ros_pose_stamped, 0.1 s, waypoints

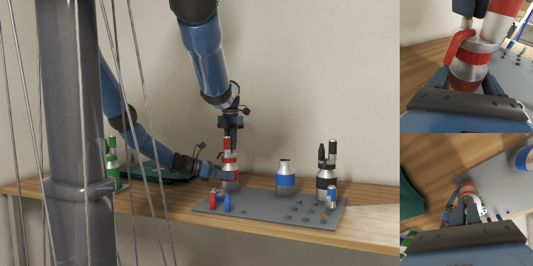R 651 -21 1022, 0 0 -100, -19 -98 0, 11. L 633 -23 915, 58 -77 -26, -80 -60 0, 71. Base. Camera -775 -730 1338, 85 51 -16, 51 -86 -3
right_pose: {position: {x: 0.6507, y: -0.0212, z: 1.0221}, orientation: {x: 0.995, y: -0.098, z: 0.000, w: 0.000}}
right_gripper: {position: 0.0109}
left_pose: {position: {x: 0.6325, y: -0.0227, z: 0.9152}, orientation: {x: 0.710, y: -0.354, z: 0.545, w: 0.273}}
left_gripper: {position: 0.0708}
base: {forward: 0.0000, left: 0.0000, turn_left: 0.000}

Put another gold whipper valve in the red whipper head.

right_pose: {position: {x: 0.6500, y: -0.0216, z: 1.0216}, orientation: {x: 0.995, y: -0.098, z: 0.001, w: 0.000}}
right_gripper: {position: 0.0359}
left_pose: {position: {x: 0.6322, y: -0.0220, z: 0.9147}, orientation: {x: 0.710, y: -0.355, z: 0.544, w: 0.271}}
left_gripper: {position: 0.0598}
base: {forward: -0.0004, left: -0.0004, turn_left: -0.001}
